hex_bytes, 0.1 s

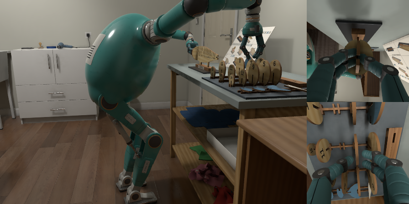R 450 89 1221, 7 100 1, 99 -7 15, 16, tips 0 -17 146, 12 16 147, -12 16 146. L 298 113 1896, 13 47 -88, 99 -1 14, 0, tips 0 9 145, 12 -8 146, -12 -8 146. Base. Camera 1017, 0 24 97, 100 1 0

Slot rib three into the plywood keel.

801801838800800800ED48008148008007EC8008007EC800800800800800800800FFF800800800800800800800800800800800800
